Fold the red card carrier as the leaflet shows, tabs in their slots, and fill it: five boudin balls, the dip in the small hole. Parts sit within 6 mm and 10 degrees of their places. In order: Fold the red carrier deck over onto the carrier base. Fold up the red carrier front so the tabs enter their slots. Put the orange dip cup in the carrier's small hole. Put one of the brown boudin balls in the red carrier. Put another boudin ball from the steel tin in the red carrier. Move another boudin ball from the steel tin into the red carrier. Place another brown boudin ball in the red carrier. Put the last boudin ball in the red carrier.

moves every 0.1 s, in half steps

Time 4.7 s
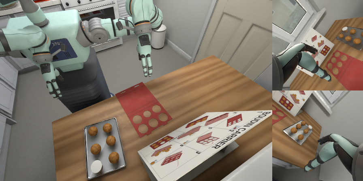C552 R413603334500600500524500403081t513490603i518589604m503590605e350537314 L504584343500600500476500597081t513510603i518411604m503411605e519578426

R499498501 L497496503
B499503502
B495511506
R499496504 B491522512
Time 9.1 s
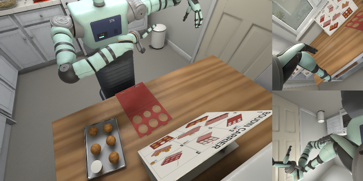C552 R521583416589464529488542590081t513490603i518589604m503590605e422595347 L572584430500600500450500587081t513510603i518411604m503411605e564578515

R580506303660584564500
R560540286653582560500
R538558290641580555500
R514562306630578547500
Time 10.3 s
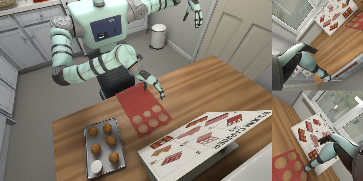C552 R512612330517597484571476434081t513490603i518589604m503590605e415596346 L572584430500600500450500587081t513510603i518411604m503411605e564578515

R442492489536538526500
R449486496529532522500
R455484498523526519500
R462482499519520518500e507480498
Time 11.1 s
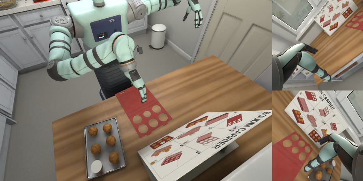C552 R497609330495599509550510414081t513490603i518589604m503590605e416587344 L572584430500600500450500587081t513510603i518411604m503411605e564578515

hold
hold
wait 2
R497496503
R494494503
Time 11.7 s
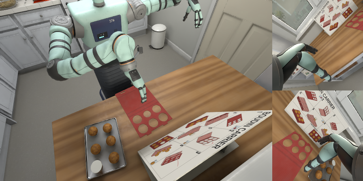C552 R497609330494599509550511414081t513490603i518589604m503590605e417586344 L572584430500600500450500587081t513510603i518411604m503411605e564578515

hold
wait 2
L497498500
L497502497499500501500
L498506490497498503500e506508494
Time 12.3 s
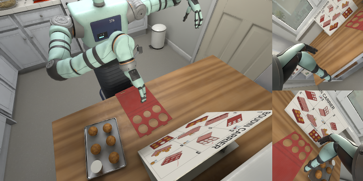C552 R497608330494599509550511414081t513490603i518589604m503590605e416586344 L572585430499600500450500587081t513510603i518411604m503411605e564578514

L500514483494496503500e507516487
Re501504499 L499522475493496504500e508524483
L496528463492496506500e512532473
L490532452490498507500e513532469
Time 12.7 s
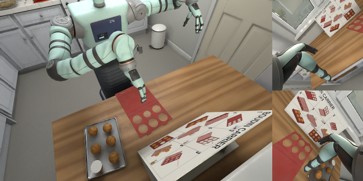C552 R497608330494599509550511414081t513490603i518589604m503590605e416586344 L572590424496600495448502585081t513510603i518411604m503411605e566583511

L483538442487500507500e515538456
L473542430486502509500e516544449
L461540416486504509500e517540436
L444538405486510506500e517538425
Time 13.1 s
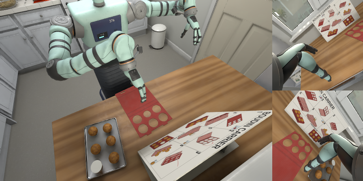C552 R497608330494599509550511414081t513490603i518589604m503590605e416586344 L567600408489599487448506585081t513510603i518411604m503410605e570590500

L426534398483514503500e514534413
L407528397483518500500e511528405
L390522398484524499500e508518397
L375516402483528498500e502504391
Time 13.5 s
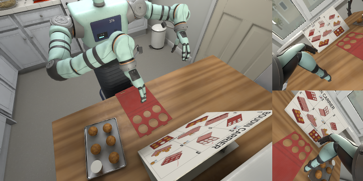C552 R497608330494599509550511414081t513490603i518589604m503590605e416586344 L548607385486597479460514591081t513510603i518411604m503410605e572595479

L362514413484532493500e496492391
L355512428486534489500e490480391
L353512445486536486500e485468397
R497496503 L361516464487538485500e479458406
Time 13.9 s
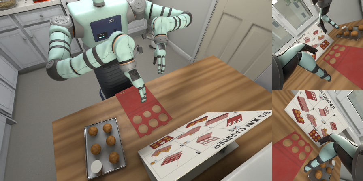C552 R497608330494599509550511414081t513490603i518589604m503590605e416586344 L518611368488595473485525596081t513510603i518411604m503410605e570590456

L371518479488538483500e477450414
L388522493491536480500e474446423
L407524502494534480500e472444434
L424526510494532480500e469444446
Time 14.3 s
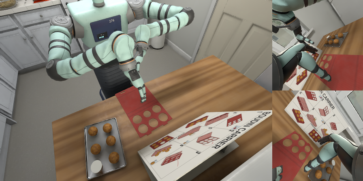C552 R497608330494599509550511414081t513490603i518589604m503590605e416586344 L494616365494595469515532594081t513510603i518411604m503410605e564578438

L439526514495528482500e471446455
L457524517497522483500e471452464
L472520515500518486500e475460474
L482514510500514489500e481468482
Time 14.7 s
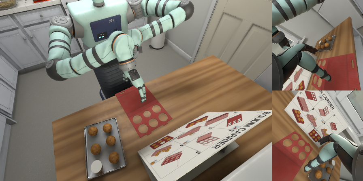C552 R497608330494599509550511414081t513490603i518589604m503590605e416586344 L484622368501594467535531588081t513510603i518411604m503410605e558568430

L489510509500508492500e486480486
L494502506500504494500e493488493
hold
hold
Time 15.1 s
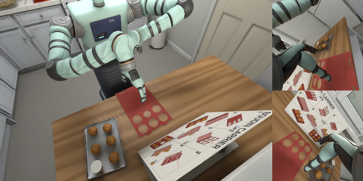C552 R497608330494599509550511414081t513490603i518589604m503590605e416586344 L483624369504594466540529587081t513510603i518411604m503410605e556564428

hold
hold
hold
L497494503
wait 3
Lt508496502i500497499m500499500
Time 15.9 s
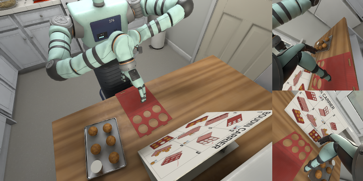C552 R497608330494599509550511414081t513490603i518589604m503590605e416586344 L483623369504594467540529587081t513510603i518411604m503410605e556564428

Lt533475500i501490495m500490498
Lt549449488i503477486m500480495
Lt539430470i504473480m500469486
Lt504427460m500473484
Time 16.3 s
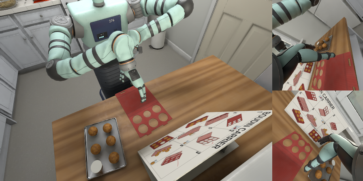C552 R497608330494599509550511414081t513490603i518589604m503590605e416586344 L483623369504594467540529587062t563465593i520391593m503389600e556564428

Lt485449470i502491491m500486490
Lt487475483i501496496m500493493
Lt492492495i499502502m500500499
Lt496506505i494522515m500525514
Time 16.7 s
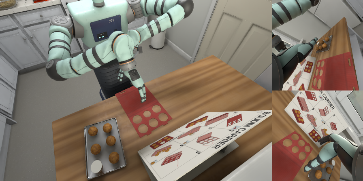C552 R497608330494599509550511414081t513490603i518589604m503590605e416586344 L483623369504594467540529587024t552415563i522383586m503374588e556564428

Lt492519511i491551522m500564513
Lt484531509i495566514m501582482
Lt474537499i499553503m502558462
Lt478529495i501529497m501525467
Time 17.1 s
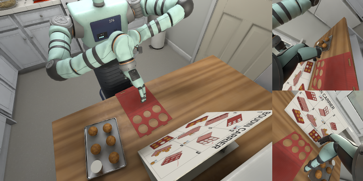C552 R497608330494599509550511414081t513490603i518589604m503590605e416586344 L483623369504594466540529587000t534443573i514448607m504458580e556564428

hold
Lt493508497m500502494
Lt496503499i500504499m501501495
Rm500498500 Lt498501499i500501500
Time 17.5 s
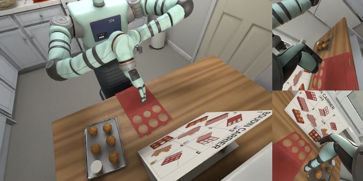C552 R497608330494599509550511414081t513490603i518589604m503590605e416586344 L483623369504594467540529587000t519461569i514459605m505463564e556564428

Ri498500500m500483498 Lt499501499i500501500
Ri496500500m500460486 Lt499501499
Ri496500500m501453466
Ri497500500m502468462
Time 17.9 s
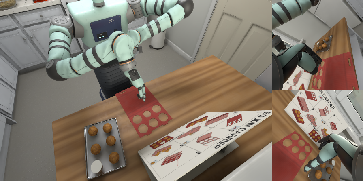C552 R497608330494599509550511414067t513490603i514589604m504549590e416586344 L483623369504594466540529587000t518462568i514460605m506464562e556564428

Rm501487473
hold
Rm500499496
R499498501t500501500i500499500 L497498503
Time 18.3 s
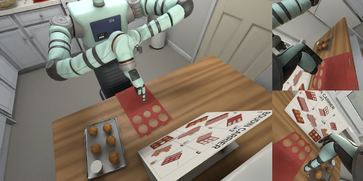C552 R497608330494599509550511414061t513489603i513589604m505536563e416586344 L483623369504594467540529587000t518463568i514460605m506464562e556564428

R508524486t500506501i500494501 L487528499
R522562463t500509499i500489497 L472568492
R531584450t500512494i500485489 L472592492e478586468
R533590446t500513488i500488487 L480596495e483584481
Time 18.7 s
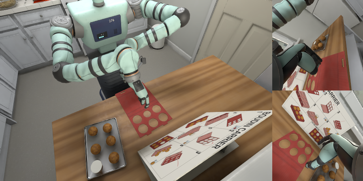C552 R501620323494599510550512414043t513500602i513575601m505536562e420592346 L478636368504594467540529587000t518463568i514460605m506464562e553576423

R530588451t500512494i500496499 L489566500
R527586457497500497500t500500498i500502500
R525586460t500500496i500499496 L499502504
R522584463t500503500i500495499m500500499
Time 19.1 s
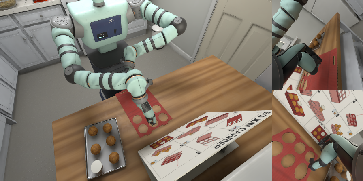C552 R508640312494599510550512414034t513507595i513571595m505536562e427599351 L477645368504594466540529587000t518463568i514460605m506464562e552584422

R515558476t500498500i500501500m501500500
R505522491t500501497i500500498
Rt500506499i501494497m500500499 L499496501
R497496503t500498499i500501499m499500500 L497496503500502500500
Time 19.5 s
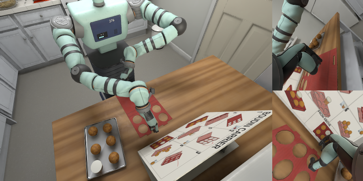C552 R510648309494599509550511414030t513510593i513568592m506536562e431601354 L477645367504594467540529587000t518463568i514460605m506464562e552584422

Rt499499498i499502499
Ri499503499m500500501
hold
Rt500500499
hold
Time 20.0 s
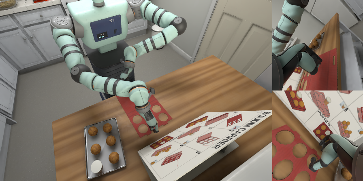C552 R510648309495599509550510414031t513509591i513570591m505536563e431601354 L477645368503594467541529586000t518463568i514460605m506464562e552584422

hold
R500496503
hold
hold
R497512503 L501522501
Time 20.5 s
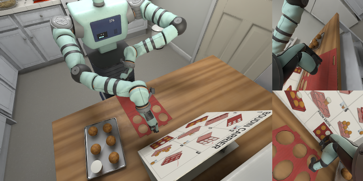C552 R510648309495599509550510414031t513509591i513570591m505536563e431601354 L477645368503594467541529586000t518463568i514460605m506464562e552584422

R499528504 L504546504
R500536503 L503544506
R500534503 L502532504e497524503
R497518503 L499522504e497516500
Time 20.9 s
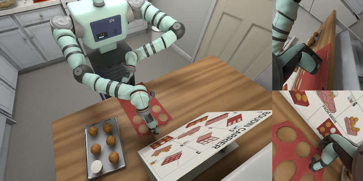C552 R510656309495599509550511414031t513509591i513570591m505536563e432604356 L478654368504594467541529586000t518463568i514460605m506464562e552591423

L497516503500498500500e497514500
R497496503 L499508501
L499508501501500501500
hold
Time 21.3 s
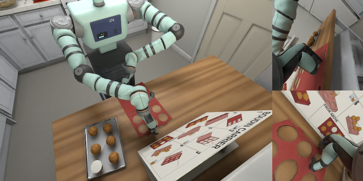C552 R510656309495599509550510414031t513509591i513570591m505536563e432604356 L478656368503594466540530587000t518463568i514459605m506464562e551593424

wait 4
R497496500
hold
hold
R496506502 L499510501
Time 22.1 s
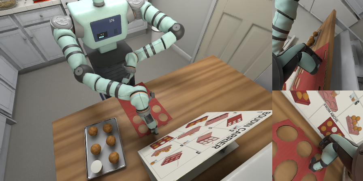C552 R510656309495599509550510414031t513509591i513570591m505536563e433604356 L478656368503594466540530587000t518463568i514460605m506464562e552593424

R494514506 L499514501
R495510509
R493502510 Li500501500
R490498510
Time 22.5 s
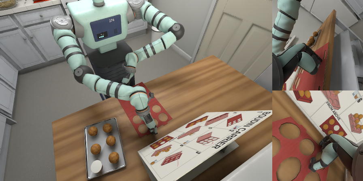C552 R509659311495599509550510414031t513509591i513570591m505536563e431606356 L478656368503594466540530586000t518463568i514459605m506464562e552593424

R490498510
R493498507
hold
Ri501495500 Li500499500
hold
R496498502i501494499
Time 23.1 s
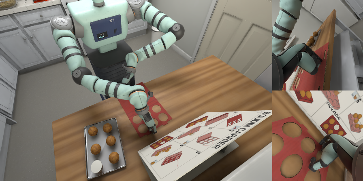C552 R509658312495600509550510414033t513509591i513573592m505536563e429607355 L478656368503594466540530586000t518463567i515460604m506464562e552593424

R494492503i500493499
R494482503i500492499 L499514501
R496472504
R496464504i501491499
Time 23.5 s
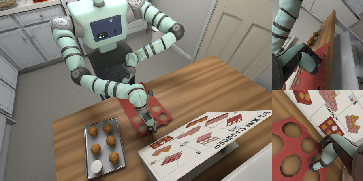C552 R508655312495599509550510414033t513509591i512573592m505536563e428606354 L478656368502594466540530586000t518463567i515461604m506464562e552593424

R493458507i501490499
R492454512
R490450516i501490498
R488448519i501489498e486482486
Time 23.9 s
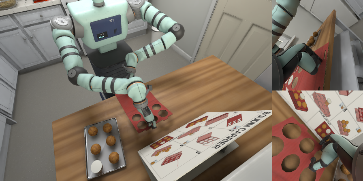C552 R507646313495600508550510414033t513509591i513572592m505536563e426604352 L478656368502594466540530586000t518463567i515461604m506464562e552593424

R484450526i501489498
R482454530i501489498 Li500498501
R484464529
R485474524i501490499 Li500497501
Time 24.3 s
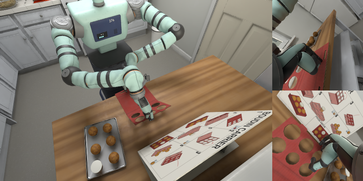C552 R504636319495600508550509414031t513509591i513569590m505536563e422601349 L478656368502594466540530586000t518463567i515460604m506464562e552593424

R489486517
R496500507
R508524488
R516548471i500494500 Li499497501
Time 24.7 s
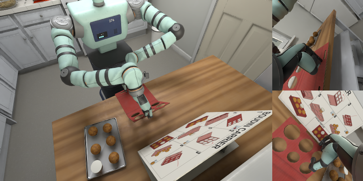C552 R504635319495600508550510414030t513509591i513567590m505536563e422601349 L478656368503594466540530586000t518463567i515460604m506464562e552593424

R519562468
R516566471
R512556479i500494500
R509540481
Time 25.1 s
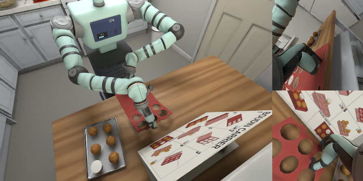C552 R508648312495599509550511414030t513509591i513567591m505536563e428603353 L477656368502594466540530586000t518463567i514460605m506464562e552593424

R508512483i500496500
R507488487
R503486491i499503500 L500516497i500498500
R501494496i499506500
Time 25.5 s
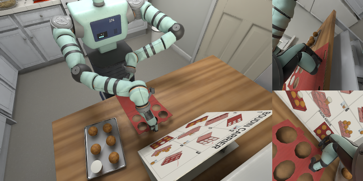C552 R510648309495599509550510414029t513509591i513564591m505536563e431602354 L477656368502594466540530586000t518463567i514460605m506464562e552593424

hold
Li499494502
Li500498501
hold
R497500500 Li499496501
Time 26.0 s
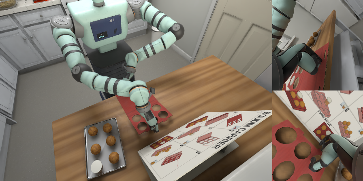C552 R510648309495599509550510414031t513509591i513569591m505536563e432602354 L477656368502594466540530586000t518463567i515459604m506464562e552593424

R499502499
hold
Li500499501
hold
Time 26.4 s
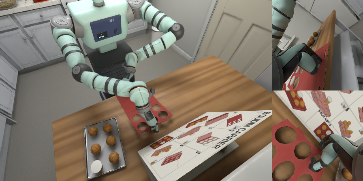C552 R510649309495599509550510414031t513509591i513569591m505536563e432602354 L477656368502594466540530586000t518463567i514459604m506464562e552593424

hold
Rt500500501i500501502 Li500499500
Rt501497506i499505507
Rt502491511i499512512
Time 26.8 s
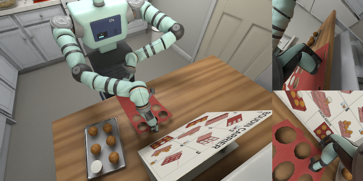C552 R510649309495599509550510414035t513507595i512573597m505536563e432602354 L477656368502594466540530586000t518463567i515460604m506464562e552593424

Rt499485511i500515510 Li499497501
Rt500485506i501511505 Li499496502
Ri502506500
Rt500496500 Li500499500
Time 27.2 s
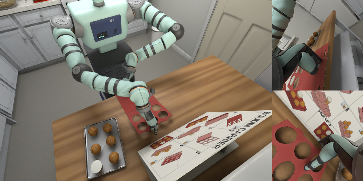C552 R510649309495599509550510414058t514491604i513587604m505536563e432602354 L477656368502594466540530586000t518463567i514460604m506464562e552593424

Rt499498500
hold
Li500499500
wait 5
R499496499t500504501i499499500
R501496496500502500500t500511501i499493500
